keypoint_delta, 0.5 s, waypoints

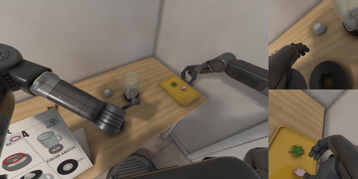R 335 454 472, 0 100 0, -34 0 94, 36, tips 15 21 124, 23 72 125, 6 72 125, -10 40 66, -22 39 60. L -113 464 221, 0 100 0, 57 0 -82, 96, tips 15 28 113, 21 -122 114, 4 -122 115, -13 -122 111, -28 -117 92. Base. Head -10 49. Camera 545, 0 76 65, 100 0 0

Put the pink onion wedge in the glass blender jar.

R509503502499500504503500496t500499500i500501501m500499501r500500500l500500500 L500500500496501502502501496t500501500r500501501l500499500 B500500500
